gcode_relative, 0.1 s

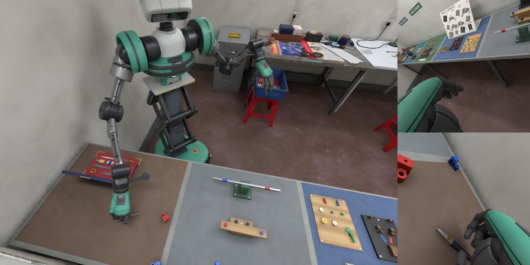R 520 -537 806, -7 -18 -98, 92 -40 1, 11, tips 17 28 106, 18 66 108, 7 44 74, -10 41 65, -21 39 59. L 397 358 1086, 1 0 -100, -100 0 -1, 96, tips 15 12 123, 21 -106 124, 4 -106 125, -13 -107 122, -28 -104 102. Base. Camera 911 -432 1659, -54 39 -74, 57 82 2

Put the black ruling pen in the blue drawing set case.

T1 G91 G1 X0.1 Y-2.5 Z-4.1 A0.1 B0.2 C-0.3 S10.9
